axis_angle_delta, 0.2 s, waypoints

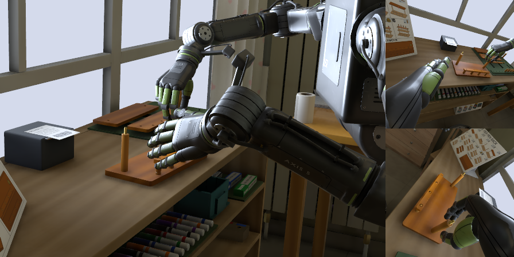R 410 -266 94, 2 4 -100, 49 87 5, 25, tips 15 27 125, 24 67 126, 7 67 126, -10 41 65, -21 40 59. L 335 201 158, -34 -74 -58, -93 37 7, 29, tips 56 -104 74, 27 -143 97, 4 -153 102, -18 -145 97, -39 -122 87. Base. Camera 372 1247 469, 0 -97 -26, -100 -1 6

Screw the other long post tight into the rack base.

right position: 0.1 0.1 0.0; rotation: 0.02 0.02 1.00 22.5; thumb: 0.0 0.0 0.0; index: 0.0 0.0 0.0; middle: 0.0 0.0 0.0; ring: 0.0 -0.1 0.1; little: 0.0 0.0 -0.1
left position: 0.0 0.0 0.0; rotation: -0.70 0.69 -0.19 0.1; thumb: 0.0 0.0 0.1; index: 0.0 0.1 0.1; middle: 0.0 0.0 0.1; ring: 0.0 0.0 -0.1; little: 0.0 -0.2 -0.3
base: 0.0 0.0 0.0
